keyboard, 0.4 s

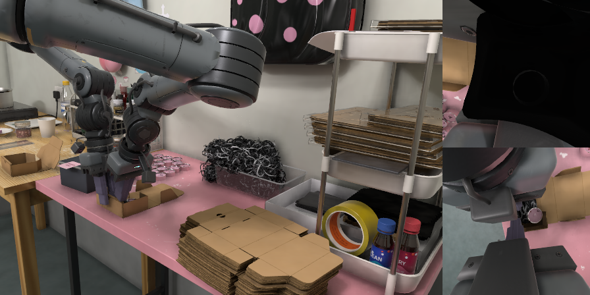R -232 358 845, -32 90 29, 67 0 74, 0. L -271 382 874, 15 98 -12, -67 2 -74, 18. Base. Camera 415, 1 27 96, 100 -3 0

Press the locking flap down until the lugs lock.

R> r6 s1
